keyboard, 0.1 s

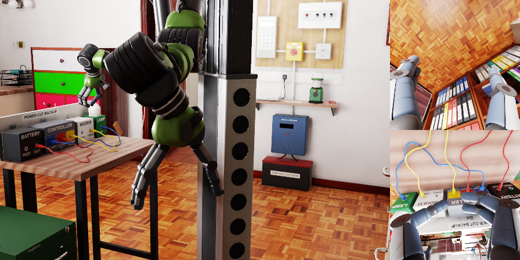R -456 270 1809, -26 96 7, -40 -4 -92, 22, tips 0 -20 129, 12 19 131, -12 19 130. L -26 254 697, 0 100 0, 93 0 37, 126, tips 0 75 145, 12 -74 147, -12 -74 147. Base. Camera 1261, 0 20 98, 100 -1 0

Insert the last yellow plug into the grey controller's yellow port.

-
